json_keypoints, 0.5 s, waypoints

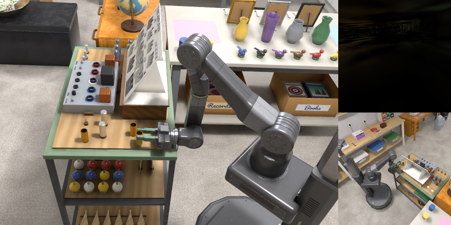R 505 282 73, 71 70 7, -70 71 0, 27. Base. Camera -156 945 1068, 45 -58 -68, -74 -67 7
{"arm": {"points": [419.7, 197.4, 64.2, 521.2, 264.9, 73.0, 488.0, 298.4, 72.9]}, "base": [0.0, 0.0, 0.000]}

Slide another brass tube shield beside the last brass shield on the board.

{"arm": {"points": [422.9, 203.4, 53.1, 519.8, 275.8, 61.5, 496.0, 299.7, 61.4]}, "base": [0.1, -0.1, 0.000]}
